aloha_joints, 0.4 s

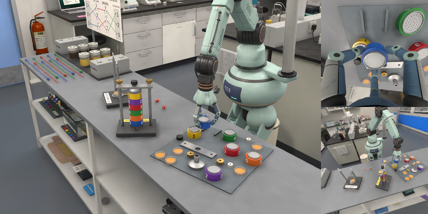R joints -31 39 101 -5 35 -47, 435 267 86, 1 1 -100, 14 99 1, 55, tips 0 -35 146, 30 18 146, -32 19 146. Torso joints 306. Base. Camera 1167 1334 783, -40 -81 -44, -89 45 -2
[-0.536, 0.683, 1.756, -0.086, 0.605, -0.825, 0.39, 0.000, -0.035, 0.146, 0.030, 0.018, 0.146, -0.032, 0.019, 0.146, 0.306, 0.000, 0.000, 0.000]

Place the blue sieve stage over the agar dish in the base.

[-0.345, 0.584, 1.859, -0.063, 0.596, -0.901, 0.28, 0.000, -0.024, 0.143, 0.017, 0.010, 0.142, -0.019, 0.010, 0.142, 0.306, 0.000, 0.000, 0.000]
